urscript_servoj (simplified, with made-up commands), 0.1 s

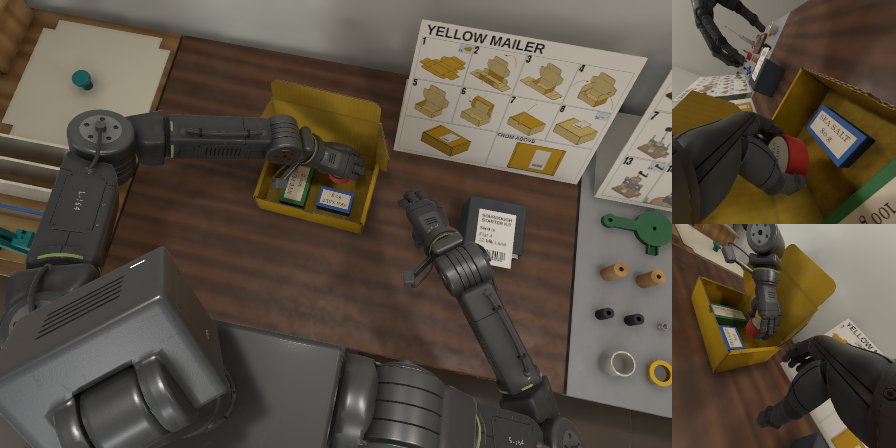R joints -15 53 -4 137 42 -54 10, 398 -215 925, 18 10 -98, 85 49 21, 70, tips 13 -2 105, 18 80 105, 4 80 105, -10 81 102, -23 79 90. L joints 73 20 -104 86 79 -30 -35, 508 -55 851, 31 -3 -95, 10 100 0, 49, tips 14 -11 104, 18 -72 105, 3 -73 105, -10 -69 102, -23 -70 92. Torso joints 763. Base. Camera 104 -131 1830, 28 6 -96, 20 -98 0
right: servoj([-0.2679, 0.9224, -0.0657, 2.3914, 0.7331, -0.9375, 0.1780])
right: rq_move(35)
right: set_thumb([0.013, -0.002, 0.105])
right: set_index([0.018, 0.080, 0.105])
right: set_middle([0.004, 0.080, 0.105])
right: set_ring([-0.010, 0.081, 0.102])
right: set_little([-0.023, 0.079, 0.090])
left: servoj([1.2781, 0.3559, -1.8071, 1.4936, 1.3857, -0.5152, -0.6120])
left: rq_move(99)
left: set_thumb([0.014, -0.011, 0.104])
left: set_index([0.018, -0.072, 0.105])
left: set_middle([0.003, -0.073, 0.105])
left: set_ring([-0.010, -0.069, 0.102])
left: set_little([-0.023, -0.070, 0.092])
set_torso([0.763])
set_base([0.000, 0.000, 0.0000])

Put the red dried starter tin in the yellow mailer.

right: servoj([-0.2682, 0.9235, -0.0637, 2.3934, 0.7347, -0.9386, 0.1791])
left: servoj([1.2303, 0.3187, -1.8260, 1.3929, 1.4360, -0.4664, -0.7057])
left: rq_move(146)
left: set_thumb([0.014, -0.030, 0.101])
left: set_index([0.017, -0.061, 0.104])
left: set_middle([0.003, -0.067, 0.104])
left: set_ring([-0.011, -0.067, 0.101])
left: set_little([-0.023, -0.069, 0.092])
